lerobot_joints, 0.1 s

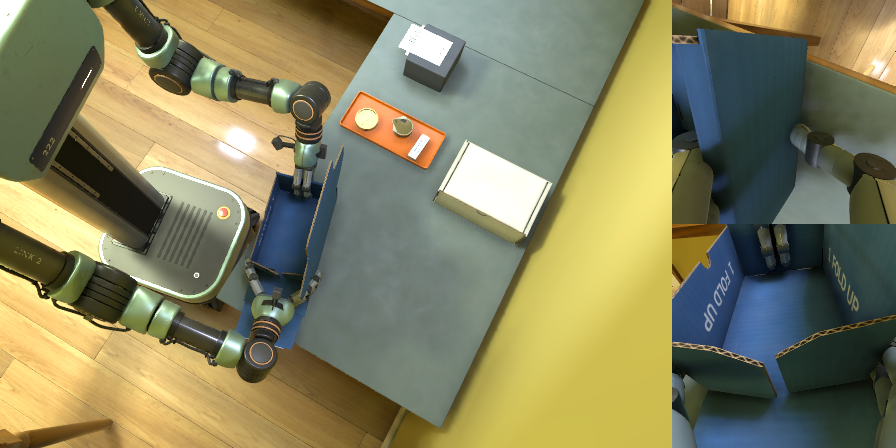R joints 29 5 49 65 -94 -11, 521 -84 33, -13 88 -46, 99 10 -9, 126, tips 0 -86 140, 12 75 145, -12 76 145. L joints 10 0 91 29 -95 -81, 496 118 28, 9 -50 -86, -5 86 -50, 13, tips 0 13 143, 12 -17 146, -12 -17 146. Torso joints 759. Base. Camera 713 -256 1198, -10 26 -96, 94 34 -1
{"right_j1.pos": 28.5, "right_j2.pos": 5.3, "right_j3.pos": 48.6, "right_j4.pos": 65.1, "right_j5.pos": -94.4, "right_j6.pos": -11.2, "right_grip.pos": 100, "right_thumb_x.pos": 0.0, "right_thumb_y.pos": -85.5, "right_thumb_z.pos": 139.7, "right_index_x.pos": 11.5, "right_index_y.pos": 75.1, "right_index_z.pos": 144.8, "right_middle_x.pos": -11.5, "right_middle_y.pos": 76.3, "right_middle_z.pos": 145.2, "left_j1.pos": 10.4, "left_j2.pos": -0.5, "left_j3.pos": 91.0, "left_j4.pos": 29.3, "left_j5.pos": -94.5, "left_j6.pos": -81.3, "left_grip.pos": 10, "left_thumb_x.pos": 0.0, "left_thumb_y.pos": 13.1, "left_thumb_z.pos": 142.6, "left_index_x.pos": 11.5, "left_index_y.pos": -16.9, "left_index_z.pos": 146.1, "left_middle_x.pos": -11.5, "left_middle_y.pos": -16.7, "left_middle_z.pos": 146.3, "t1.pos": 759.2, "forward.pos": 0.0, "left.pos": 0.0, "turn_left.pos": 0.0}

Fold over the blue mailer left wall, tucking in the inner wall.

{"right_j1.pos": 28.6, "right_j2.pos": 5.4, "right_j3.pos": 48.3, "right_j4.pos": 65.0, "right_j5.pos": -94.3, "right_j6.pos": -11.4, "right_grip.pos": 100, "right_thumb_x.pos": 0.0, "right_thumb_y.pos": -70.2, "right_thumb_z.pos": 146.7, "right_index_x.pos": 11.5, "right_index_y.pos": 64.8, "right_index_z.pos": 148.6, "right_middle_x.pos": -11.5, "right_middle_y.pos": 62.9, "right_middle_z.pos": 149.8, "left_j1.pos": 10.2, "left_j2.pos": 0.6, "left_j3.pos": 90.9, "left_j4.pos": 32.3, "left_j5.pos": -93.9, "left_j6.pos": -81.6, "left_grip.pos": 0, "left_thumb_x.pos": 0.0, "left_thumb_y.pos": -3.4, "left_thumb_z.pos": 134.8, "left_index_x.pos": 11.5, "left_index_y.pos": -1.1, "left_index_z.pos": 139.1, "left_middle_x.pos": -11.5, "left_middle_y.pos": 1.4, "left_middle_z.pos": 138.0, "t1.pos": 759.2, "forward.pos": 0.0, "left.pos": -0.1, "turn_left.pos": 0.0}
